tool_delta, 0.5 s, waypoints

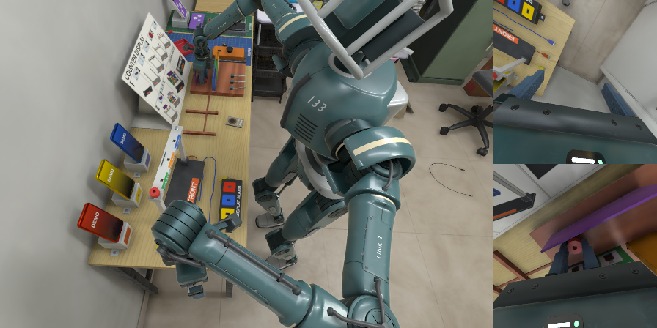R -148 888 1041, -1 100 0, 29 0 96, 26. L -70 594 137, 1 100 -1, 24 -1 -97, 110. Base. Camera 906, 5 84 54, 100 -6 0

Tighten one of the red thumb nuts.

R494471439500500491475 L476437514500499453441 B500500500
